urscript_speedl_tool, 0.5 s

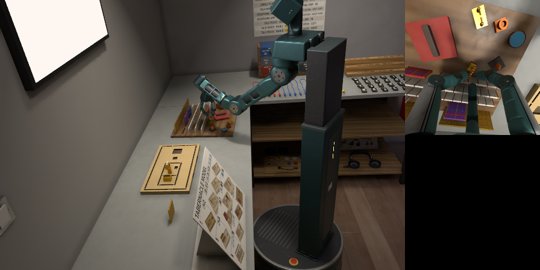R -54 899 1885, 0 100 0, -48 0 -88, 21, tips 0 -19 152, 16 9 152, -16 9 152. Base. Camera 992, -6 48 87, 99 11 0

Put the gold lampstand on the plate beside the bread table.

speedl(in_tool([0.000, 0.000, 0.043, 0.00, 0.00, 0.00]), a=5)
rq_move(219)
set_thumb([0.000, 0.000, 0.000])
set_index([0.000, 0.000, 0.000])
set_middle([0.000, 0.000, 0.000])
set_base([0.000, 0.000, 0.000])
